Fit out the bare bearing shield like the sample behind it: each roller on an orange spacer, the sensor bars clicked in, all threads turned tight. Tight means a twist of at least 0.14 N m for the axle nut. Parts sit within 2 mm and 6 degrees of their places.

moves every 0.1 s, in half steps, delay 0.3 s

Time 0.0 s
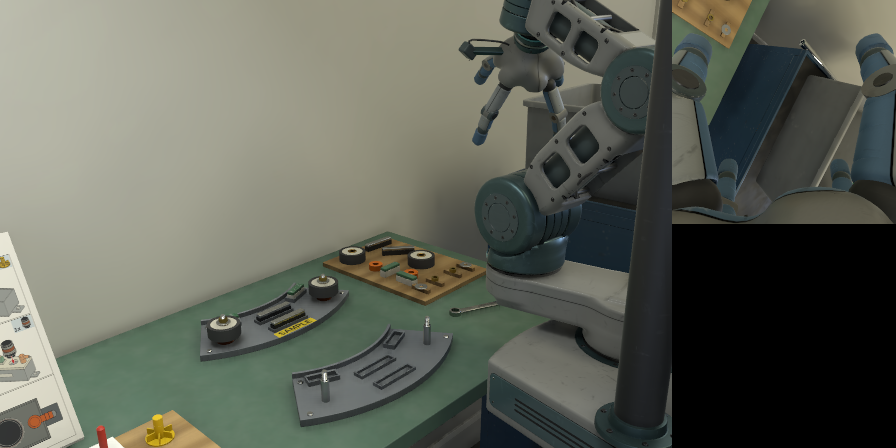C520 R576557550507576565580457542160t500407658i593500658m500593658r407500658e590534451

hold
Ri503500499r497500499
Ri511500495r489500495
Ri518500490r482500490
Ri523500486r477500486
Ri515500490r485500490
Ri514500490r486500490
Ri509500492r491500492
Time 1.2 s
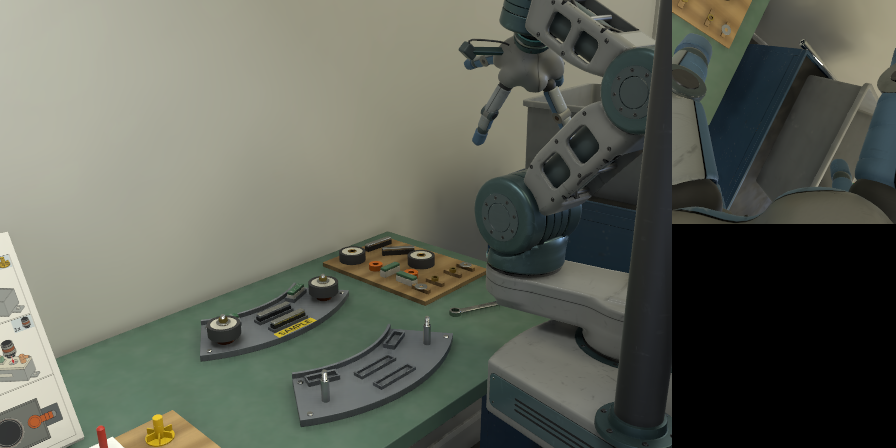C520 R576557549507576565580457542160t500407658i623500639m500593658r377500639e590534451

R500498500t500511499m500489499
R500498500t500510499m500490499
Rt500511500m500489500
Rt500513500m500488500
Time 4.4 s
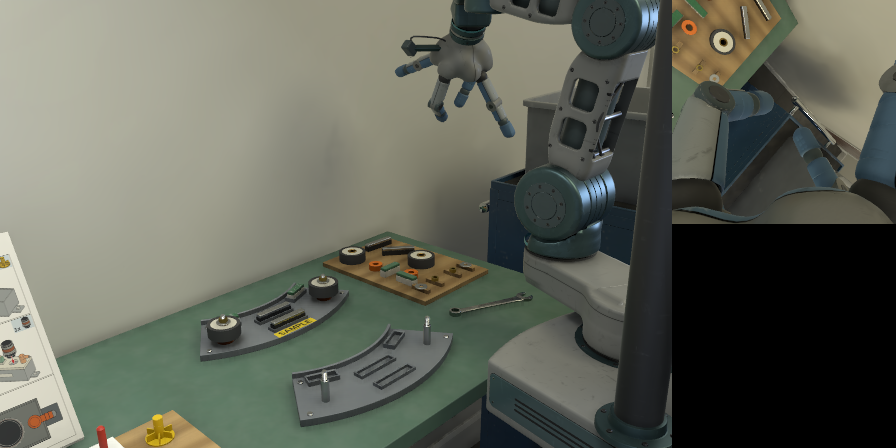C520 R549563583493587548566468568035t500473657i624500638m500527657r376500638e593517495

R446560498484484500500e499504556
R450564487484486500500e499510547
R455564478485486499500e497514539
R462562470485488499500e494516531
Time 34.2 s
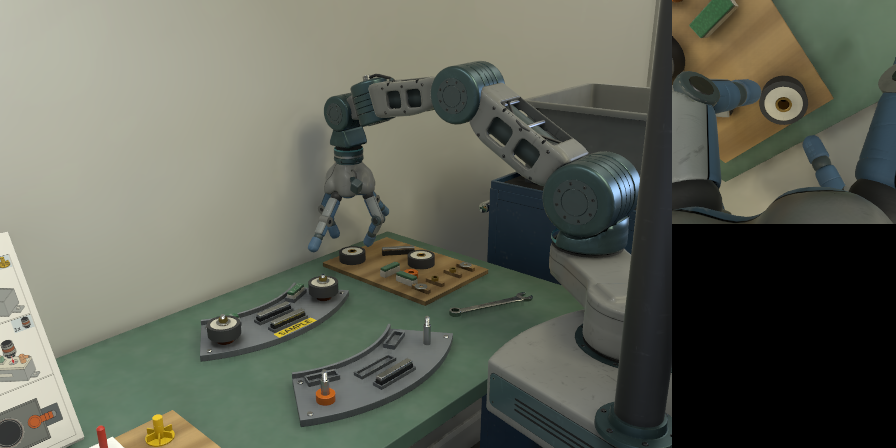C520 R503631593500600501421500561066t500458657i624500638m500543658r376500638e553549544

R500514500
hold
hold
hold
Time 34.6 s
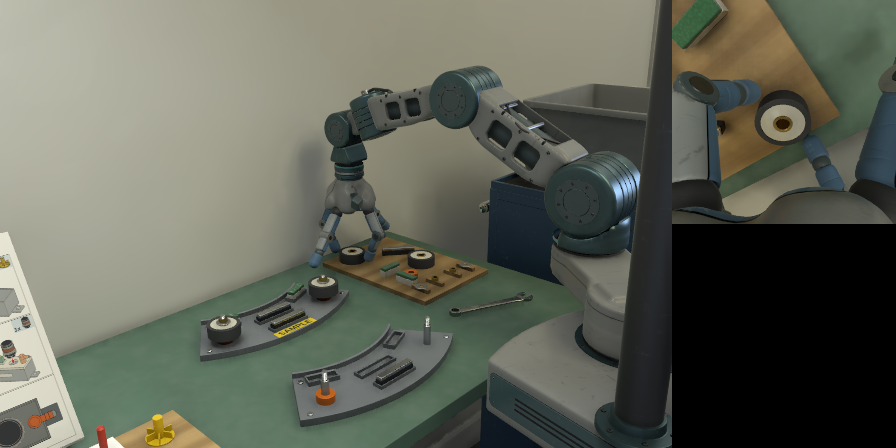C520 R503638593500600500421500561066t500458657i624500638m500543658r376500638e552551545

Rt500505500m500494500
hold
Rt500505500
Rt500505500m500494500
Rt500505500m500494500
Rt500505500m500494500
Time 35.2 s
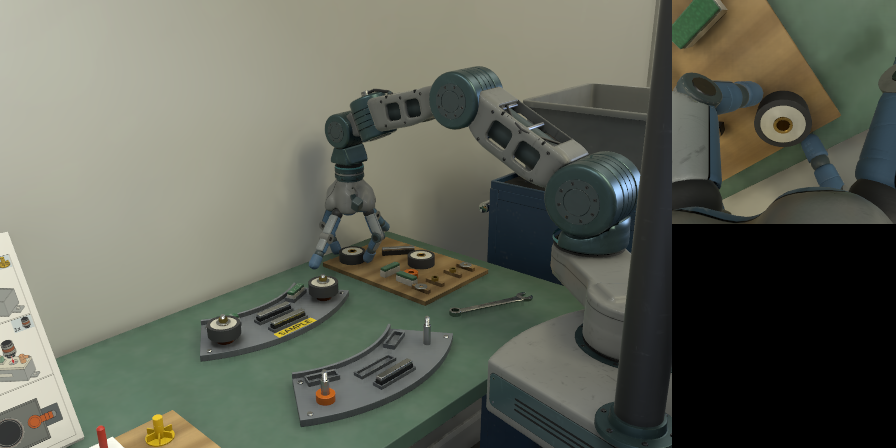C520 R503638593500600501421500561057t500462657i624500638m500538658r376500638e552551545

Rt500505498i499500501m500491497r501500501
Rt500511495i496500503m500482492r504500504
Rt500516493i493500506m500474488r507500506
Ri493500506r507500506
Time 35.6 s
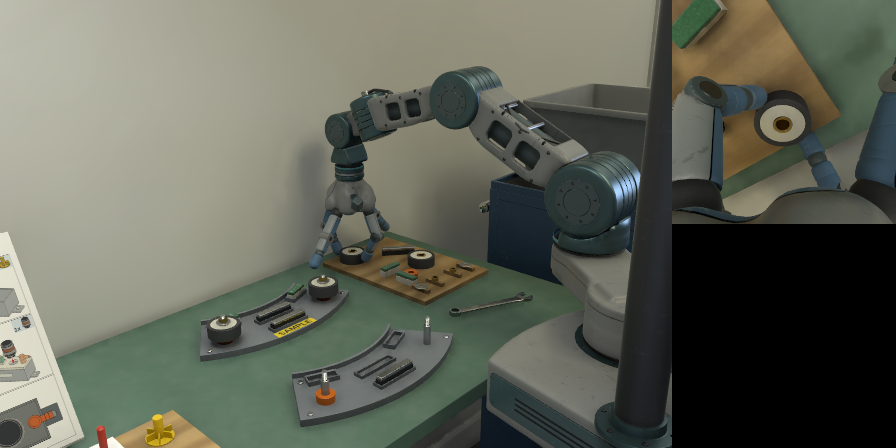C520 R503638593500600501421500561051t500465658i624500638m500535659r376500638e552551545

R500488500i493500505m500475489r507500506
R500470500i493500505r507500505
R500444496501500503500i493500505r507500505
R500422484504500505500i493500505r506500504e523462478
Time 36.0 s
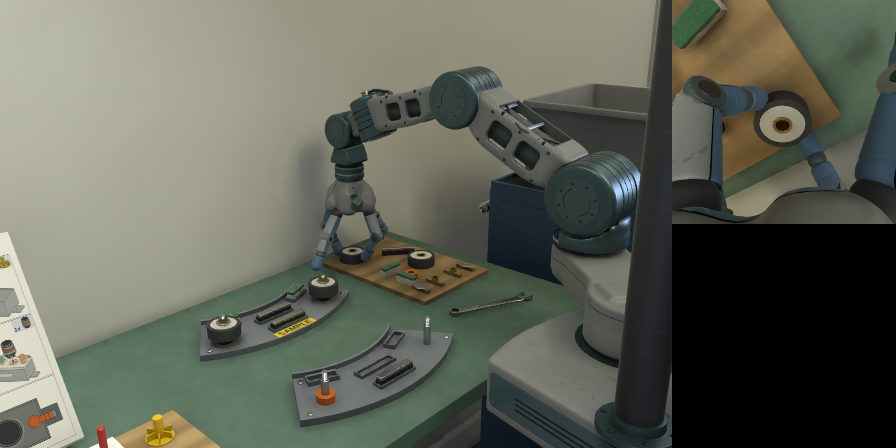C520 R503637593500600500421500561049t500466657i616500645m500534657r383500645e552550545

R498418462516500513500i493500505r507500505e549440452
R497430435530500525500i493500504r507500504
R498442412537500532500
R497454396529500527500r501500500
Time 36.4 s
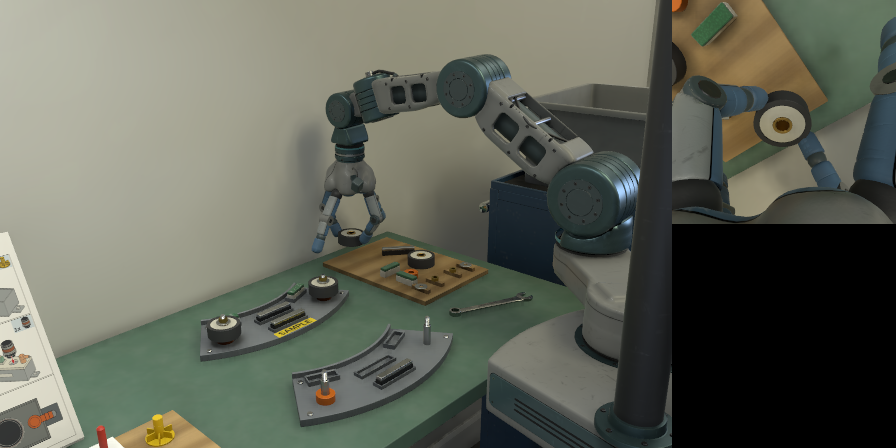C520 R502623589495600506421493561049t500466657i608500651m500534657r391500650e558542539

R493464384515500519500i496500502r503500501
R489474382501498510500i495500502r505500502
R490478381495498504500
R487484381492498502500i496500502r505500502
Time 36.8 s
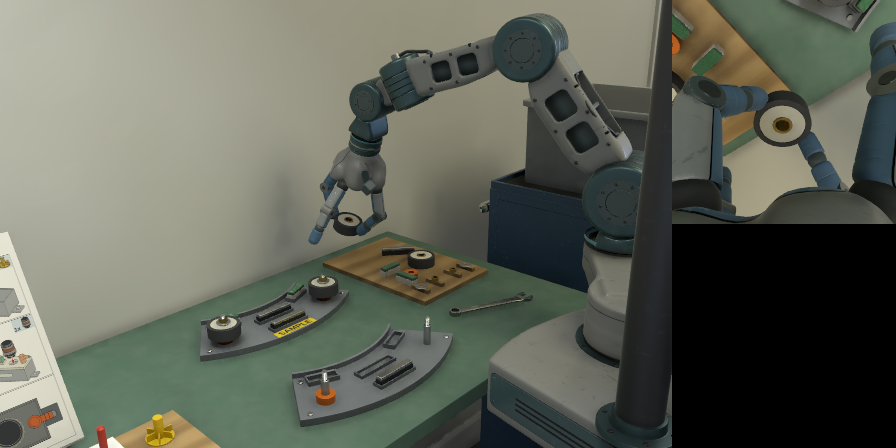C520 R501613569476594526426465557049t500466657i603500653m500534657r396500652e575527519

R488488380490498501500
R488490380490498501500
R489492382492498502500
R488496380492498502500
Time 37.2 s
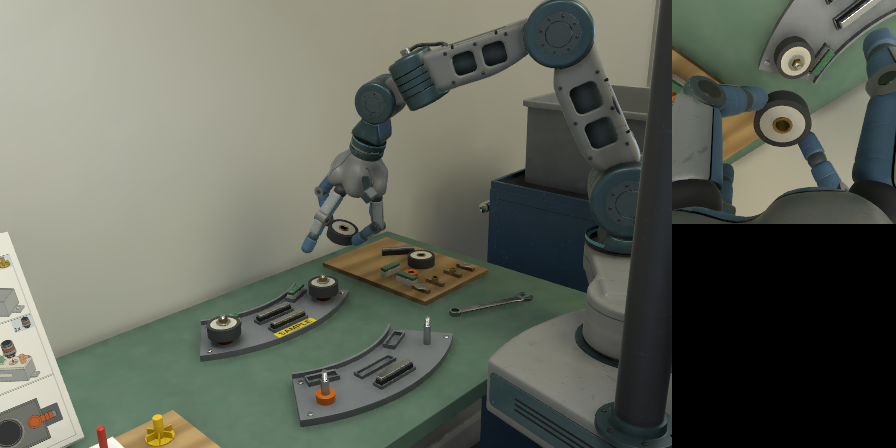C520 R498609544473594522426465558049t500466657i598500656m500534657r402500655e580522510

R490500381489498503500
R490504381489498503500
R489506382490498501500
R487508381490498501500
